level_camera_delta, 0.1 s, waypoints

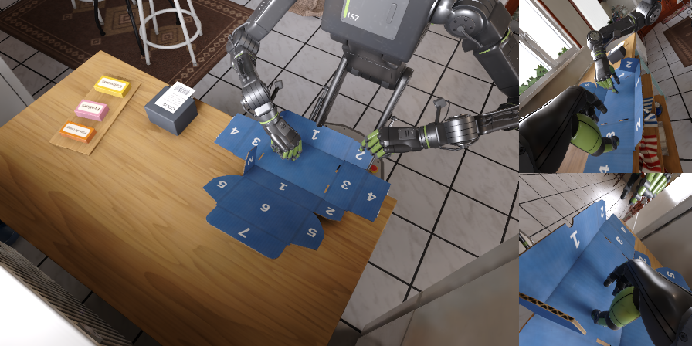R 79 900 618, -5 100 -8, 86 0 -51, 30, tips 15 15 124, 15 76 125, 6 43 74, -10 40 66, -21 40 59. L 318 817 567, -35 93 4, 93 36 -13, 30, tips 15 -16 125, 15 -78 126, 6 -44 75, -10 -40 66, -21 -39 60. Base. Camera 918, 0 85 52, 100 0 0

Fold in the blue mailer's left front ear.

R500514503501500500499t499502501i500504501m500500498r499500499l500500500 L515534534501492502499t500500500i500500500m500500500r500500500l500500500 B500500500
